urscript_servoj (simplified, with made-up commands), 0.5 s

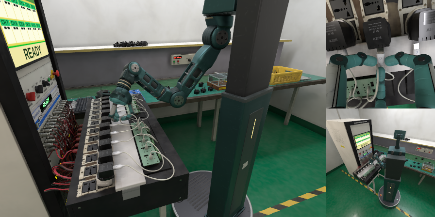R joints -66 28 106 32 -96 136, 224 472 159, 8 18 -98, 52 -85 -11, 17, tips 0 -17 137, 15 9 137, -13 8 136. Torso joints 630. Base. Camera -482 729 540, 74 -54 -41, -60 -80 -2
servoj([-1.1598, 0.4933, 1.8500, 0.5508, -1.6779, 2.3764])
rq_move(227)
set_thumb([0.000, -0.017, 0.137])
set_index([0.015, 0.009, 0.137])
set_middle([-0.013, 0.008, 0.136])
set_torso([0.630])
set_base([0.000, 0.000, 0.0000])

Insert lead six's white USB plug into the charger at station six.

servoj([-1.1624, 0.5315, 1.7907, 0.5611, -1.7083, 2.3740])
rq_move(231)
set_thumb([0.000, -0.016, 0.137])
set_index([0.013, 0.008, 0.136])
set_middle([-0.012, 0.007, 0.136])
set_base([0.000, 0.000, 0.0001])
